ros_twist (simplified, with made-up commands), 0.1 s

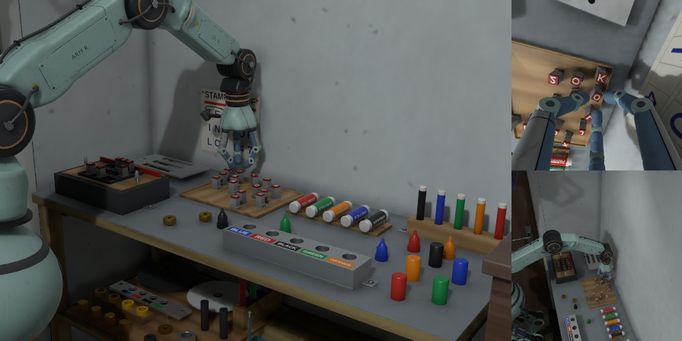R 615 101 60, 5 1 -100, 100 -9 5, 25, tips 0 -21 147, 18 10 147, -18 10 147. Base. Camera -409 -1071 517, 65 70 -29, 74 -68 1

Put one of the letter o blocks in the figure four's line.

twist: {linear: {x: 0.000, y: 0.000, z: 0.000}, angular: {x: 0.00, y: 0.00, z: 0.00}}
gripper: {position: 0.025}
thumb: {thumb_x: 0.000, thumb_y: 0.000, thumb_z: 0.000}
index: {index_x: 0.000, index_y: 0.000, index_z: 0.000}
middle: {middle_x: 0.000, middle_y: 0.000, middle_z: 0.000}
cmd_vel: {linear: {x: 0.000, y: 0.000}, angular: {z: 0.00}}
